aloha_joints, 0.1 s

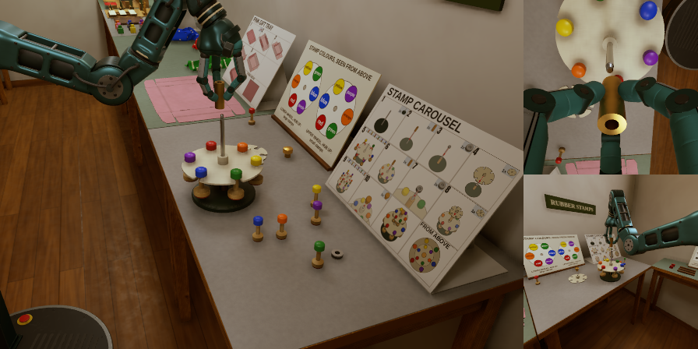R joints -8 61 88 -16 -110 -167, 625 49 1124, -1 0 -100, -96 27 1, 16, tips 0 -15 151, 14 8 151, -15 9 151. Torso joints 654. Base. Camera 689 -897 1451, 3 87 -49, 100 -2 2
[-0.139, 1.057, 1.529, -0.273, -1.924, -2.912, 0.11, 0.000, -0.015, 0.151, 0.014, 0.008, 0.151, -0.015, 0.009, 0.151, 0.654, 0.000, 0.000, 0.000]

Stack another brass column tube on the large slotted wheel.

[-0.126, 1.047, 1.529, -0.266, -1.905, -2.919, 0.01, 0.000, -0.007, 0.148, 0.002, 0.006, 0.147, -0.002, 0.005, 0.145, 0.654, 0.000, 0.000, 0.000]
